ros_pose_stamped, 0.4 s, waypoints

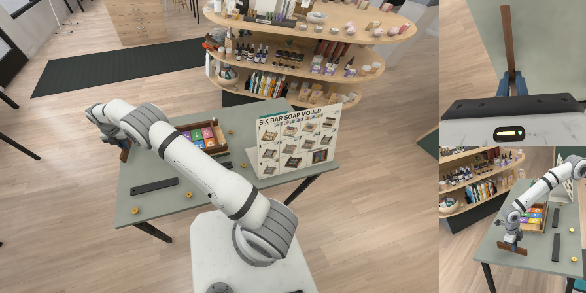R 565 518 895, 0 0 -100, -9 -100 0, 11. Base. Camera -3 137 1563, 59 -11 -80, -18 -98 0
pose: {position: {x: 0.5654, y: 0.5179, z: 0.8949}, orientation: {x: 0.999, y: -0.047, z: 0.000, w: 0.001}}
gripper: {position: 0.0111}
base: {forward: 0.0000, left: 0.0000, turn_left: 0.000}

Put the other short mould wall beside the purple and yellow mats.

pose: {position: {x: 0.5621, y: 0.4557, z: 0.9623}, orientation: {x: 1.000, y: -0.025, z: 0.000, w: 0.001}}
gripper: {position: 0.0001}
base: {forward: -0.0001, left: 0.0000, turn_left: 0.000}
